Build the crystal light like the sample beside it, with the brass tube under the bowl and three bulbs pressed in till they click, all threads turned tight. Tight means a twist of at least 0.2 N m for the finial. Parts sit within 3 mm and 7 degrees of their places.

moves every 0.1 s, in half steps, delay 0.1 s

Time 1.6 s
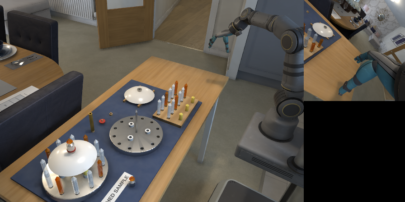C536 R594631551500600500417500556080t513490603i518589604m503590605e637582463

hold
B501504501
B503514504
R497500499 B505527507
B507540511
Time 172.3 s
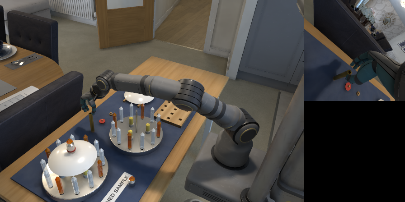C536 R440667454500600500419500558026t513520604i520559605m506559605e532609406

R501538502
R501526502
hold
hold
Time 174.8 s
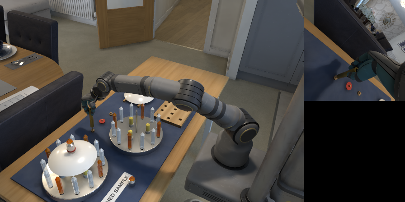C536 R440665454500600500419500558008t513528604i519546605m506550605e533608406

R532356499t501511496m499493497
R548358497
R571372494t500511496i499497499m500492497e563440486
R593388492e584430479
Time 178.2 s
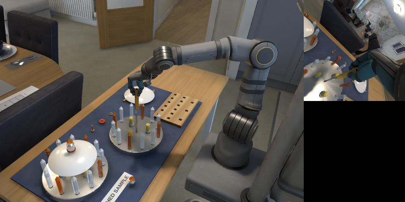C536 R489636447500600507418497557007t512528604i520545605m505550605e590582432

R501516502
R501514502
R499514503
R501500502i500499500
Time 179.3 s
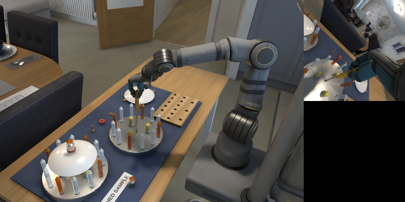C536 R490638447500600507418497557006t512528604i520544605m505549605e590582431

R496476501502500499500i500501500
R498468501
R498468501t499508498
R498476501
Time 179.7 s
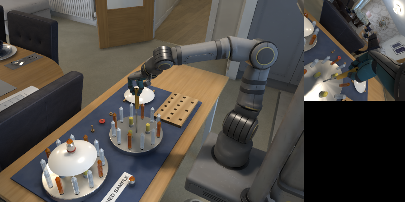C536 R489635447501600507418496557007t512528604i520545605m505550605e590582431

hold
hold
hold
hold
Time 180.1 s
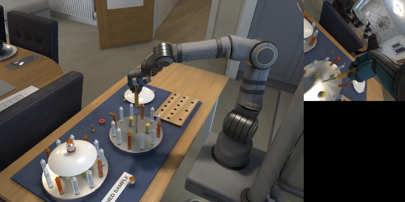C536 R489633447501600508418496557007t512528604i520545605m505550605e590582431

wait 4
R500506500
R500510500
R499514498
R499516498
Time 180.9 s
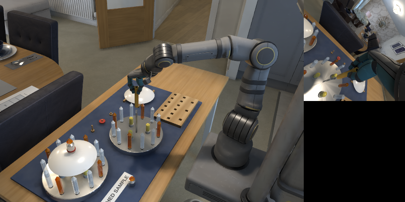C536 R489634447501600508418496557007t512528604i520545605m505550605e590582431

R499516498
R500516500
R501514502
R501514502
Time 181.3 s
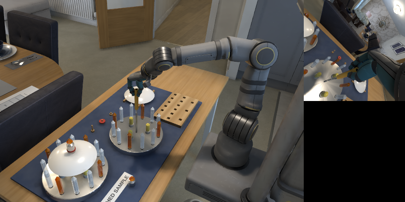C536 R489636447501600508418496557007t512528604i520545605m505550605e590582431

R501516502
R501516502
R501516502
R500514504
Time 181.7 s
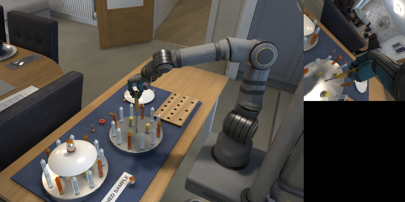C536 R489639447501600507418496557007t512528604i520545605m505550605e590582430

R500514506
R500514506
R500514504
R500514504
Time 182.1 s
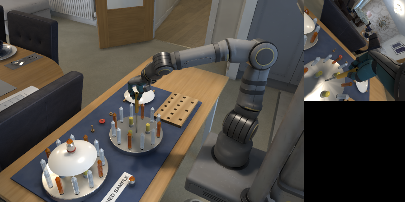C536 R490641448501600508418496557007t512528604i520545605m505550605e590582430

R499514503
R501512502t500509498i500499500
R501498502t501510497i499496499
hold
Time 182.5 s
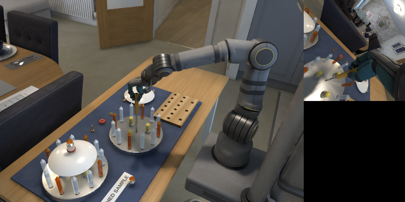C536 R489642448501600508418496557006t512528604i520545605m505549605e589582429

Ri499498499
hold
hold
hold
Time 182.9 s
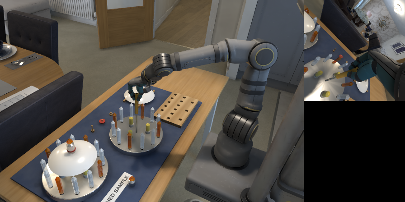C536 R490642448501600508418496557006t513528604i519544605m505550605e589582429

R495500504t499508497i500499499
R491502505
R490502502i500499500
R493502494
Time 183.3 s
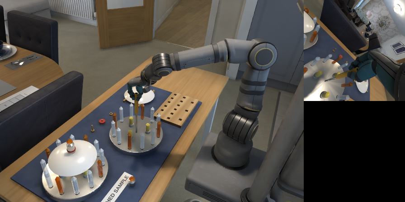C536 R489642448501600508418496557006t513528604i520545604m505550605e589582429

R503500490
R510498492
R513498501
R512500508
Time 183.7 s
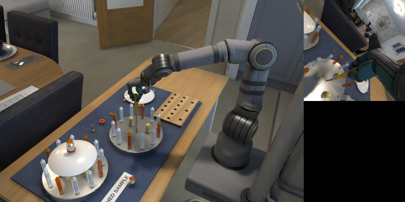C536 R489642447501600508418496557006t513528604i520545605m505550605e589582429

R505500513499500498500
R497500514
R491500510
R486500503
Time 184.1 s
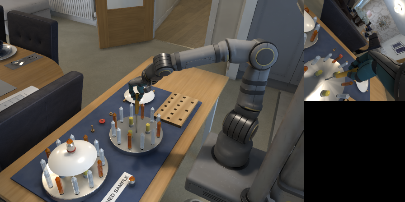C536 R490642448501600507418497557006t513528604i520545605m505550605e590582429

R493498498
R500498496
hold
hold
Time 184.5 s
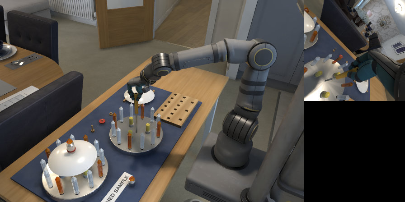C536 R489642448501600507418497557006t513528604i520545605m505550605e588581428

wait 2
R500500500
R500504500
R500506500
R501508502
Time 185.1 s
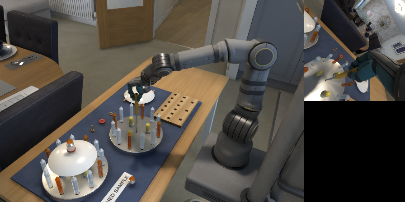C536 R489642448501600507418497557006t513528604i520545605m505550605e589581429

hold
hold
Rt498508498
hold
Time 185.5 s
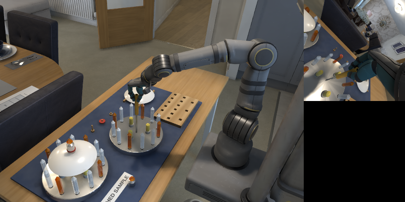C536 R489643448501600507418497557006t513528604i520545605m505550605e589581428

R498500501
hold
hold
R501518502
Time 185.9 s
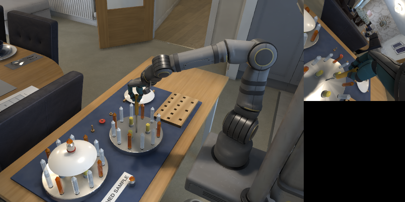C536 R489643448501600507418497557006t512528604i520544605m505550605e589581428

R501538502
R501560502
R498572501
R500582500
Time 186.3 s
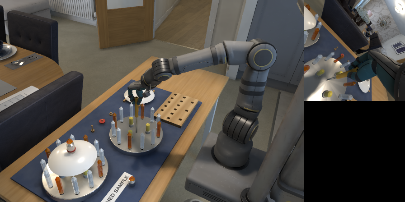C536 R489649448502600507418497557006t512528604i520544605m505550605e586581426

R500586500
R500584500
R500578500
R500562500t500510497i499498499
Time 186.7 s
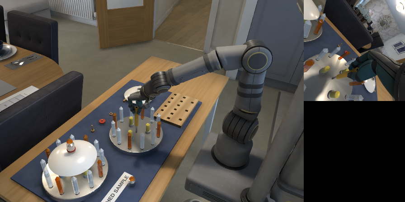C536 R489661448502600507418497557006t512528604i520544605m505550605e581580421

R501544502t500512496i499497499m500492497
R501526502
Rm500491496
Rt500508498i500500499m500493497
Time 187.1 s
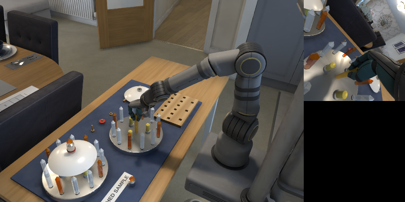C536 R489669448501600507418497557006t511529604i519543605m505550605e576581415

hold
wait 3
R498498501
hold
hold
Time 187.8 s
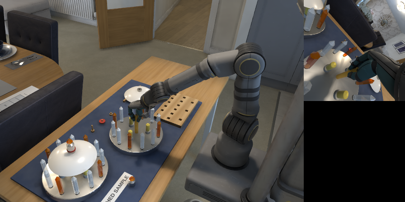C536 R489670448501600507418497557006t511528604i519544604m505550605e575581415

hold
R498500501t501507498i500500501m500494498
Rt500502499i500500501m500498499
Rt500499500i500501500m500501500
Rt500499500
R500500500t500499500i500503499m500502500
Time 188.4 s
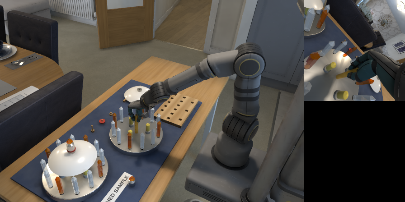C536 R489670448501600507418497557008t511527605i519544605m506551606e575581415

Rt500498500i500503500m500502500
Rt500495500i500508501m500506500
Rt501490500i501514501m500510500
Rt501490500i501514501m500510500
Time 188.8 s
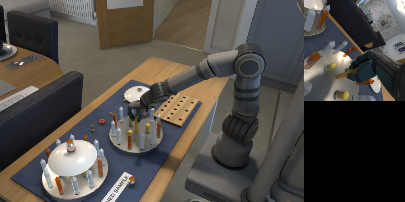C536 R489670447501600507418497557014t511524605i519549604m506554606e575581415

Rt501493500i500510501
hold
Ri500503500
hold
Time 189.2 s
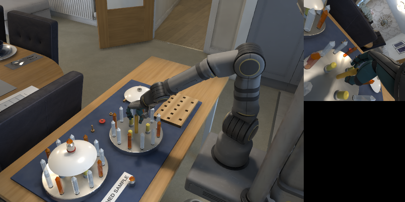C536 R489670447501600507418497557036t512515605i520563606m506564606e575581415

hold
R501496502
R501480502
R499458503
R500424506e551498555
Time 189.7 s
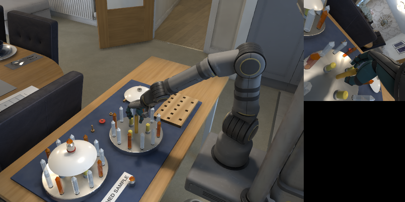C536 R489668447502600507418497557037t512514605i520564605m506564606e576581415

R500400517e561502569
R500402551498500501500
R502420589
R502446621e503504529
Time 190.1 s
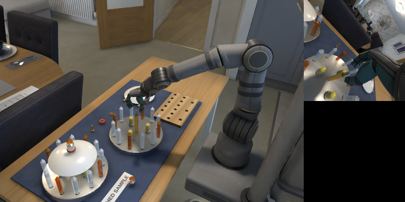C536 R489654451501600507418497557037t512514605i520564605m506564606e584581424

R500464639498500501500e487506528
R499476648496500501500e484514553
R500484652
R501494654498500501500
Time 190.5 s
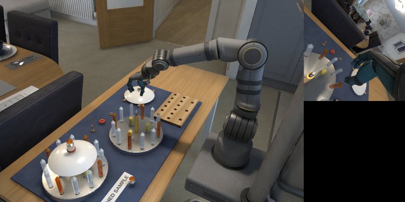C536 R489648472500600505418497557037t512514605i520564605m506564606e584582430

R502504656498500501500
R503514653497500499500
R503522653497500499500
R503536647497500499500
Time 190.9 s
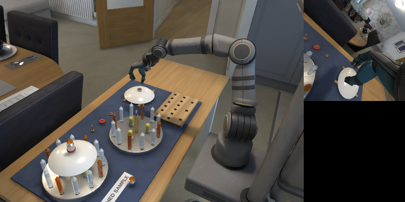C536 R489648495500600503418498557037t512514605i520564605m506564606e583588446

R501552641498500501500
R502574628498500501500
R501592613498500501500
R501608587498502501500
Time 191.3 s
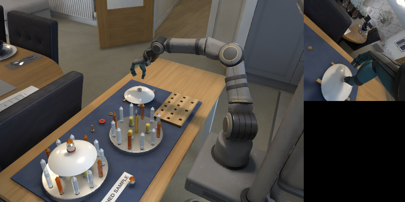C536 R490658519500600501418500557037t512514605i520564605m506564606e579603464

R500614560
R500600534499500503500
R500578517
R500548506
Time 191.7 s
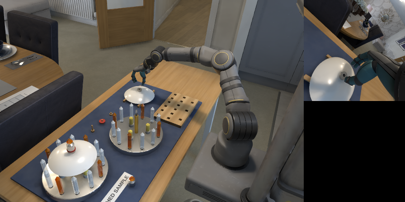C536 R490674526500600500418500557037t512514605i520564605m506564606e577612470

R499524503500500500500
hold
hold
R500500500
